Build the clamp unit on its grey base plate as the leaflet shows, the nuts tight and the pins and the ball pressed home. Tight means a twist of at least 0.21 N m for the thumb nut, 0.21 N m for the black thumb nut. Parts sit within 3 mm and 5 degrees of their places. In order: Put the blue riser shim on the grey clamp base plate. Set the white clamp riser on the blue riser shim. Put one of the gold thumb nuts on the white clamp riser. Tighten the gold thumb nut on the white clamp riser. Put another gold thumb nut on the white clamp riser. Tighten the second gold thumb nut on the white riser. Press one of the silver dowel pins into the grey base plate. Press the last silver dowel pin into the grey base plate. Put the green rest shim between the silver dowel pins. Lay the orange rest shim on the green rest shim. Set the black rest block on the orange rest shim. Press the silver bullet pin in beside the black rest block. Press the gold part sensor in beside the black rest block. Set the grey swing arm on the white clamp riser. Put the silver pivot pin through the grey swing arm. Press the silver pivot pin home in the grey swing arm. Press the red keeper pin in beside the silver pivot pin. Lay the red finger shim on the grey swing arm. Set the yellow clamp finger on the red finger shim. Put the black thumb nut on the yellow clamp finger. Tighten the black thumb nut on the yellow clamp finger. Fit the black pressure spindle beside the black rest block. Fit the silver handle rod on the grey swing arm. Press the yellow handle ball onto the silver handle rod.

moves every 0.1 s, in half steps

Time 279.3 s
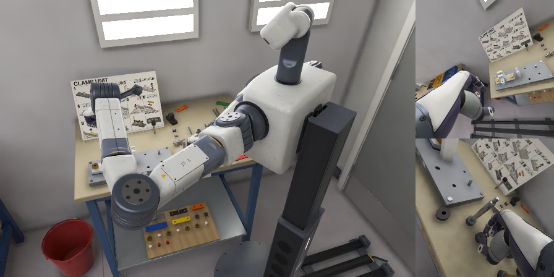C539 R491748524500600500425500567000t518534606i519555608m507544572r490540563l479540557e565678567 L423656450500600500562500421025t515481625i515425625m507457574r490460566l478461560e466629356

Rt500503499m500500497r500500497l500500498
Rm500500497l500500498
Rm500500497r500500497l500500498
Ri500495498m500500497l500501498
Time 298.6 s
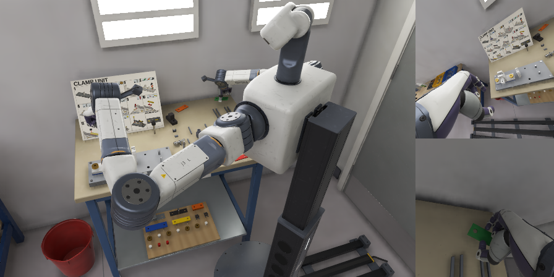C539 R525742639500600498520502598016t517525607i517567608m506545564r490542558l478541552e592670579 L423656450500600500562500421025t515481625i515425625m507457574r490460566l478461560e466629356

R454476424496462500500e525490507
R452488424496462502500e516492504
R450492424496462502500
R452496422496462500500
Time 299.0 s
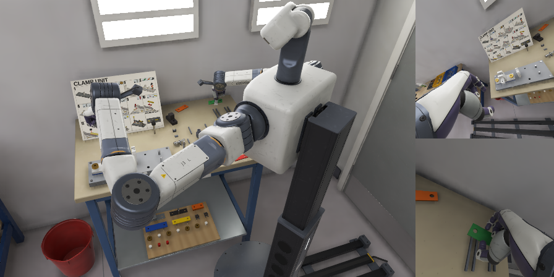C539 R516738624501600496494504600016t517525607i517567608m506545564r490542558l478541552e596669579 L423656450500600500562500421025t515481625i515425625m507457574r490460566l478461560e466629356

R452494422496460500500
R450494422496460502500
R450494422494462501500
R452494422494462501500e488500501
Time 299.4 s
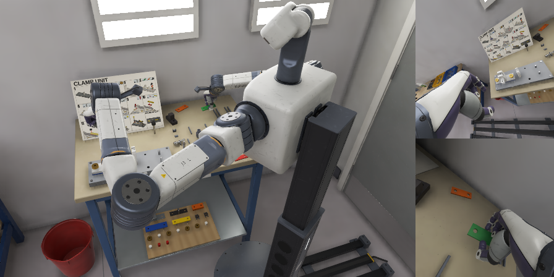C539 R507737610502600495470506595016t517525607i517567608m506545564r490542558l478541552e595670579 L423656450500600500562500421025t515481625i515425625m507457574r490460566l478461560e466629356

R452494424496462502500e486496502
R450494424496462504500
R450494422496462504500
R452494422496462502500
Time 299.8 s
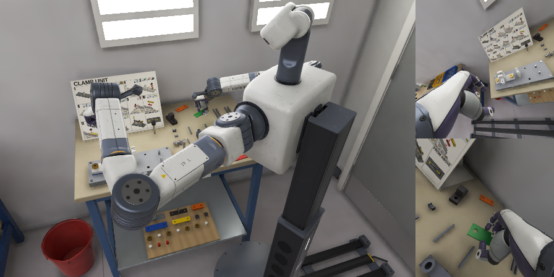C539 R496736592503600492443508581016t517525607i517567608m506545564r490542558l478541552e591671579 L423656450500600500562500421025t515481625i515425625m507457574r490460566l478461560e466629356

R452494422496462502500
R450494424494462503500
R450494424494462503500e466498496
R452494424496462504500
